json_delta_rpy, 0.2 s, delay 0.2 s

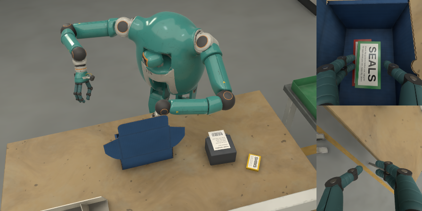R 455 -269 976, 38 20 -90, 92 -8 37, 29, tips 0 -24 145, 12 22 146, -12 22 147. L 550 122 895, 34 -32 -88, -77 -63 -7, 65, tips 0 42 145, 12 -40 146, -12 -41 147. Base. Camera 1453 721 2180, -63 -35 -69, -44 90 -5

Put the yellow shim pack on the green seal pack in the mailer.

{"left": {"position": {"x": -14.3, "y": 13.3, "z": 49.3}, "rotation": {"roll": 0.1, "pitch": 1.0, "yaw": 2.7}, "grip": 0.56}}
